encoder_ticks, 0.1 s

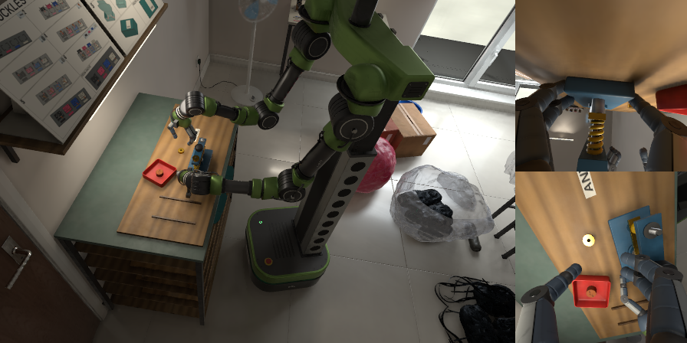R joints -13 17 102 -26 -88 -144, 592 -156 1015, -1 -1 -100, -86 50 1, 56, tips 0 -37 146, 12 36 147, -12 36 147. L joints -9 11 81 -132 58 -3, 548 -28 915, -22 -69 -69, 96 -29 -2, 80, tips 0 47 145, 12 -53 146, -12 -46 146. Torso joints 714. Base. Camera 558 919 2082, -19 -62 -76, -98 17 11
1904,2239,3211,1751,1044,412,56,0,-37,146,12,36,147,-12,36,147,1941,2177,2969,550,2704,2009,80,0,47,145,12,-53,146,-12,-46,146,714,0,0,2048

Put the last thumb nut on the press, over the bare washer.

1951,2204,3156,1828,1185,325,56,0,-37,146,12,36,147,-12,36,147,1940,2170,2971,555,2693,1994,65,0,4,133,12,-12,140,-12,-16,142,714,0,0,2048
